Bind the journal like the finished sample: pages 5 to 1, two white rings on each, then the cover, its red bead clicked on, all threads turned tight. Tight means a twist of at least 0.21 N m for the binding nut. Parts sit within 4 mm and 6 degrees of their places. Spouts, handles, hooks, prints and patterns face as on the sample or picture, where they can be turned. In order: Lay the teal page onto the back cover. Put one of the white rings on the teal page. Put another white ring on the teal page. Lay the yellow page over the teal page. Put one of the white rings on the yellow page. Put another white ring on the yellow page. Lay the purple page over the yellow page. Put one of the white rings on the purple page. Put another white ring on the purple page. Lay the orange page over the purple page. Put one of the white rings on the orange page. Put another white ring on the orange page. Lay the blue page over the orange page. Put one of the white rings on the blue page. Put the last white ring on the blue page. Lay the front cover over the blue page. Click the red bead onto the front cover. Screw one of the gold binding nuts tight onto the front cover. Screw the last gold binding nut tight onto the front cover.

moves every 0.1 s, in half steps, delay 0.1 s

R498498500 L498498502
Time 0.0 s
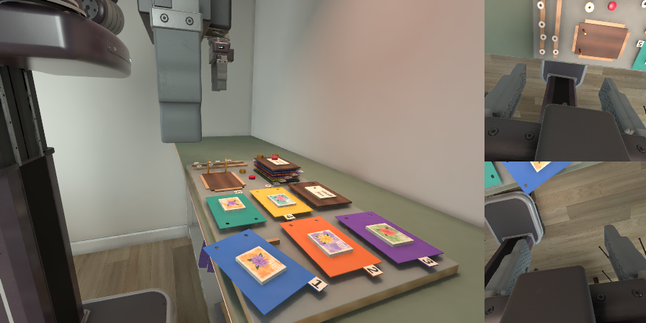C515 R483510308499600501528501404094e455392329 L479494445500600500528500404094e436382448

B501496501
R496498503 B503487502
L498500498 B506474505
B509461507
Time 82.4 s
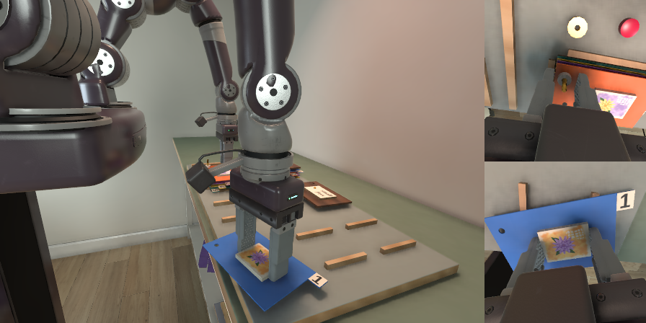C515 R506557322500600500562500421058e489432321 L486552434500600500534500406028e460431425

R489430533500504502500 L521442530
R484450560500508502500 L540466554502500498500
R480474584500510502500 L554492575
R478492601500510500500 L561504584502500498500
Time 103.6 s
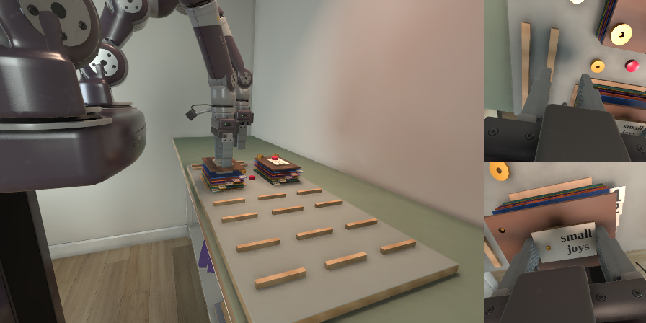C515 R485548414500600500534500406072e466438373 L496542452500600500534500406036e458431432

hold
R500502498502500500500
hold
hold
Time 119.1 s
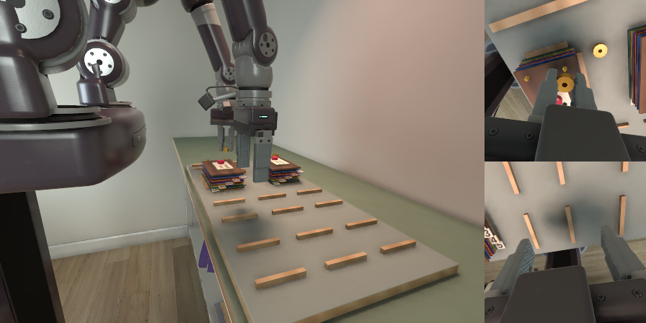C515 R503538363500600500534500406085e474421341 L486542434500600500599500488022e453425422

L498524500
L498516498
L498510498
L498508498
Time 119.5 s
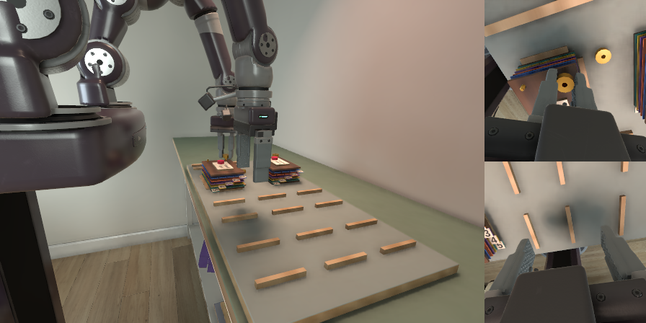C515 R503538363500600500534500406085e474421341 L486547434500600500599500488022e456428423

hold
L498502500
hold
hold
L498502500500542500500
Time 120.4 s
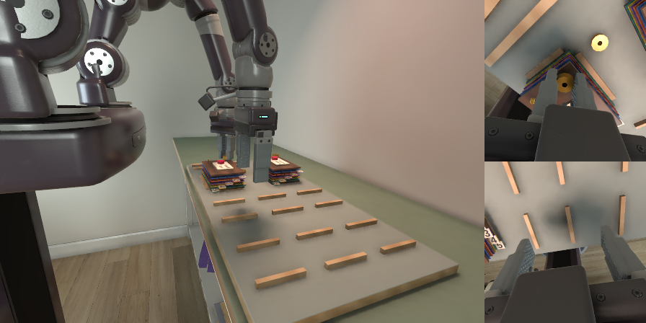C515 R503538362500600500534500406085e474421341 L486548434500600500582500443022e457429424

L498502500500602500500
L498502500500602500500
L498502500500602500500
L498502500500602500500
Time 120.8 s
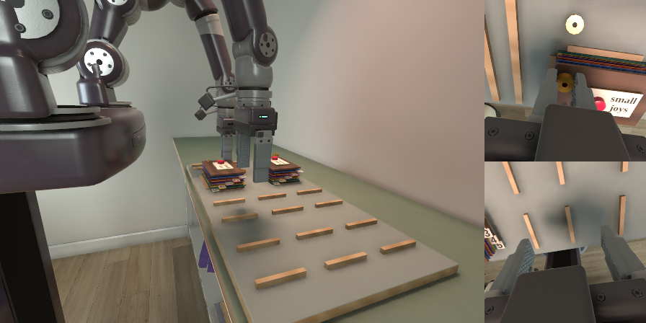C515 R503538362500600500534500406085e474421341 L486548434500600500530500405022e457429424

L498502500498602500500
L498502500498604500500
L498502500500604500500
L498502500500602500500
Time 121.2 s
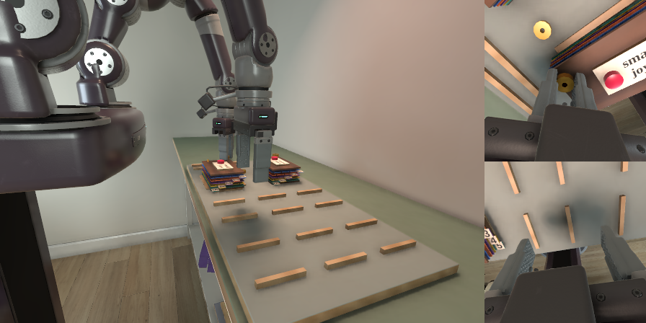C515 R503538362500600500534500406085e474421341 L486548434500600500456500410022e457429424

L498502500500602500500
L498502500498602500500
L498502500498602500500
L498502500500602500500
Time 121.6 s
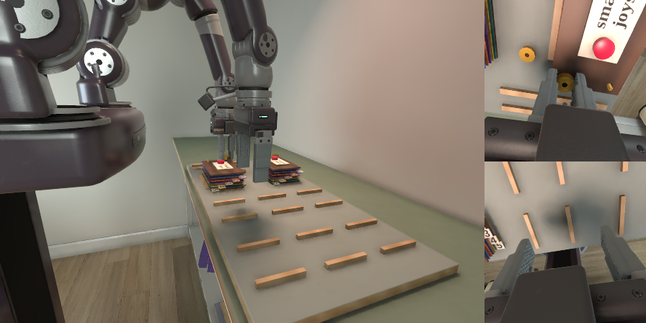C515 R503538362500600500534500406085e474421341 L486548434500600500404500473022e457429424

L498502500500604500500
L498502500500604500500
L498502500500596500500
L498502500500560500500
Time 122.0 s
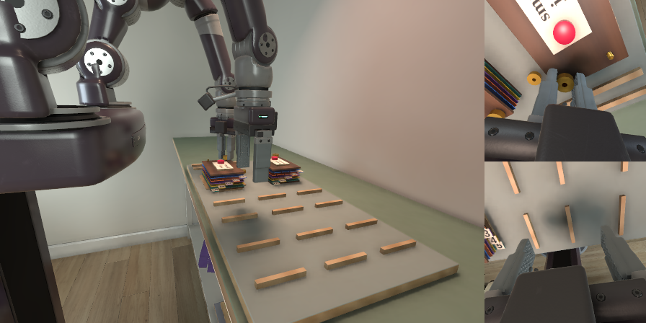C515 R503538362500600500534500406085e474421341 L486548434501600500412501547022e457429424

hold
L498502500500504502500
hold
hold
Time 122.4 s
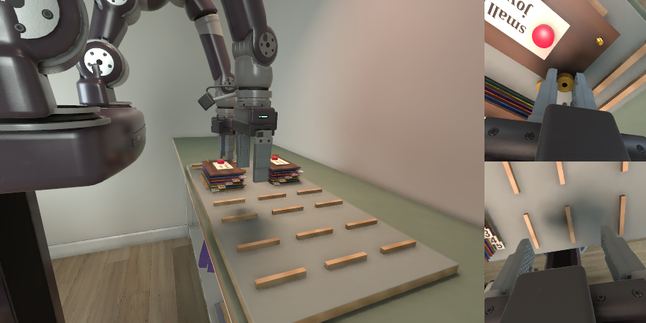C515 R503538362500600500534500406085e474421341 L486548434501600500427501568022e457429424

L498502500500500500511
hold
hold
hold
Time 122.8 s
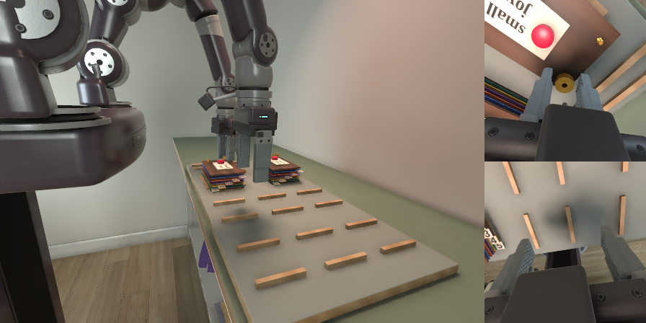C515 R503538363500600500534500406085e474421341 L486549434501600500427501569033e457429424

L498498498500492500500
L498498498500456500500
L498498500500416500500
L500498500500396500500
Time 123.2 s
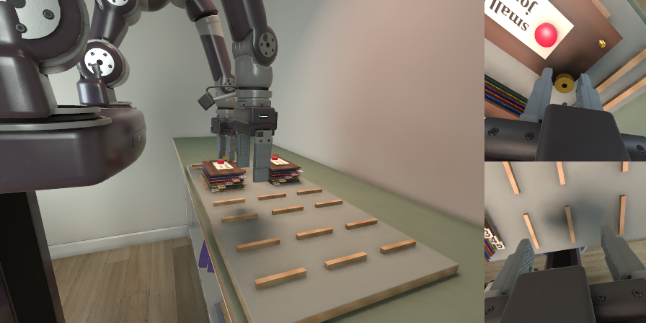C515 R503538362500600500534500406085e474421341 L486549434500600500419501558033e457429424

L500498498500392502500
L498498498502392502500
L498498500502392500500
L498498498500390500500
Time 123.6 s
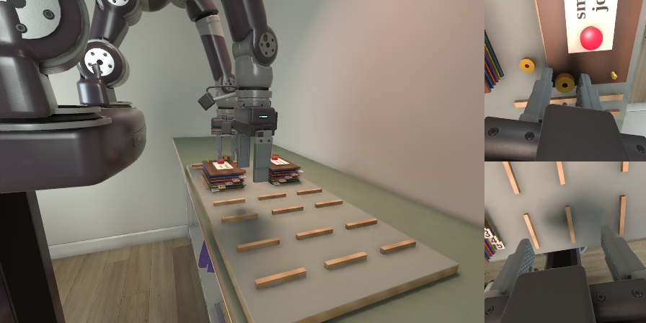C515 R503538363500600500534500406085e474421341 L486548434500600500401500484033e457429424

L498498498500392500500
L500498500500392500500
L500498500500392500500
L498498498500392500500
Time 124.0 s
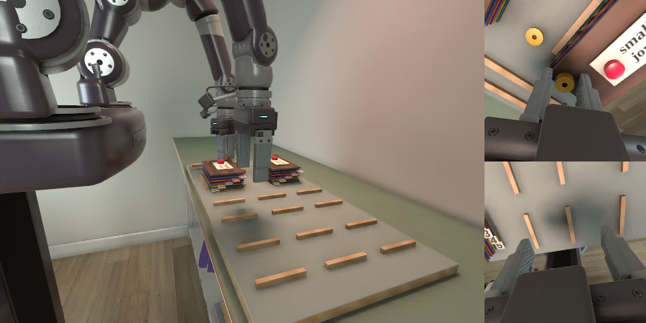C515 R503538363500600500534500406085e474421341 L486548434500600500444500417033e457429424

L498498498500392500500
L498498498500392500500
L498498500500392500500
L498498500500392500500
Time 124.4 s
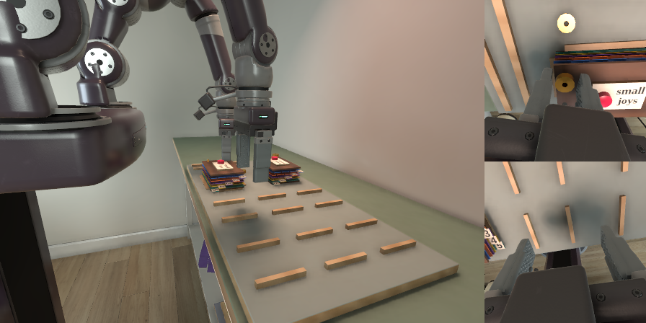C515 R503538363500600500534500406085e474421341 L486548434500600500511500401033e457429424

L498498498500392500500
L498498498500390500500
L500498498500392500500
L500498500500392500500
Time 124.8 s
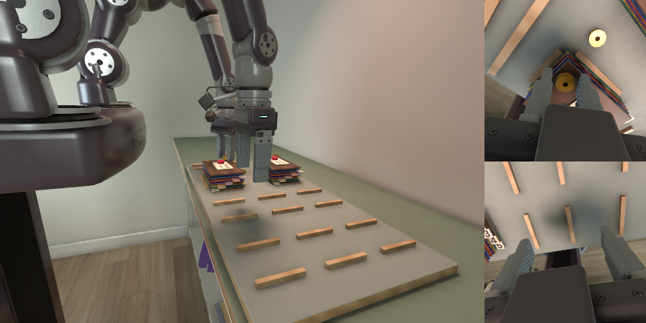C515 R503538363500600500534500406085e474421341 L486548434500600500579500439033e457429424

L498498500500392500500
L498498498500392500500
L498498498502392500500
L498498498502392500500
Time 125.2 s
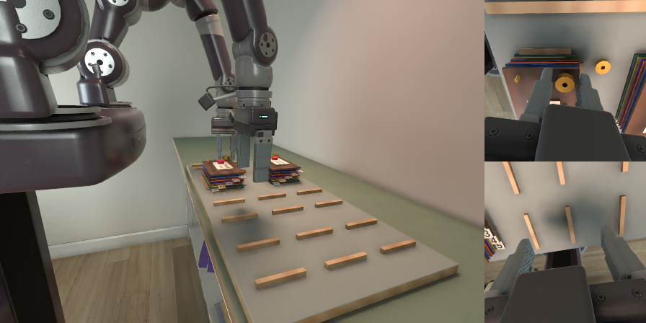C515 R503538363500600500534500406085e474421341 L486548434500600500597500525033e457429424

L500498498500392500500
L500498500500392500500
L498498500500398500500
L498498498500436500500
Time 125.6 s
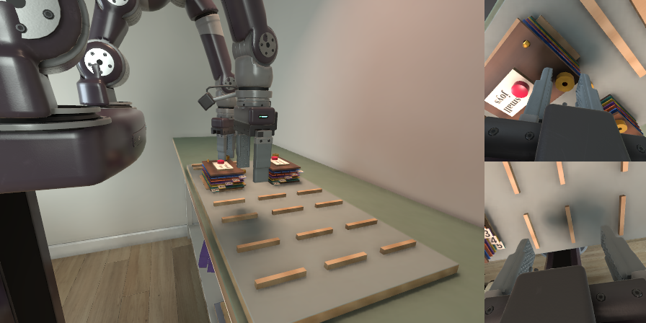C515 R503538363500600500534500406085e474421341 L486548434500600500549500587033e457429424

hold
hold
L498498500500500500500
L498498500500500500467
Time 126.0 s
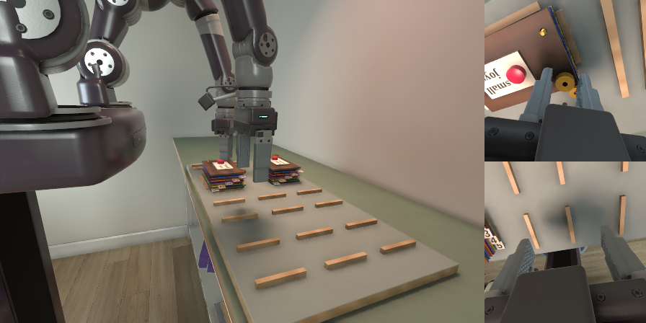C515 R503538363500600500534500406085e474421341 L486548434500600500523500597033e457429424

hold
hold
hold
L498500498500524500500
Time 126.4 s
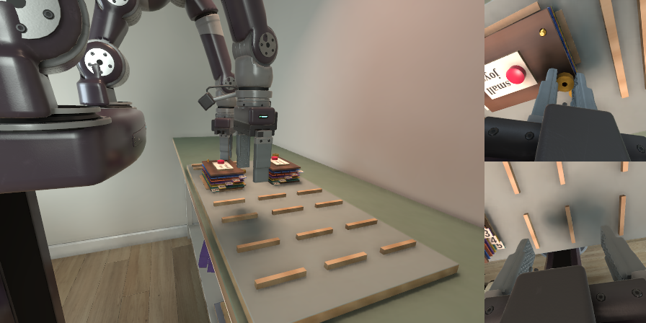C515 R503538363500600500534500406085e474421341 L486548434500600500523500597022e457429424

L498500498500566500500
L498500498500598500500
L498500498500608500500
L498500498500608500500
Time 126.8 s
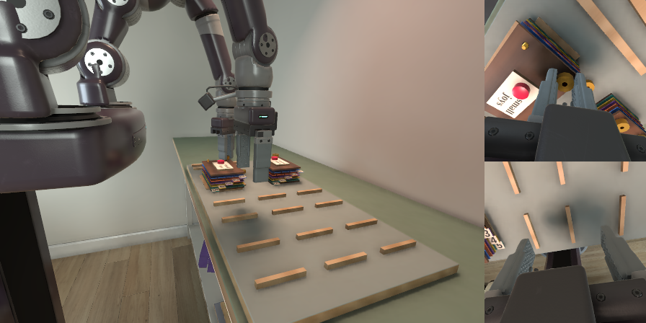C515 R503538363500600500534500406085e474421341 L486548434500600500568500573022e457429424

L498500498500608500500
L498500498498608500500
L498500498498608500500
L498500498500608500500
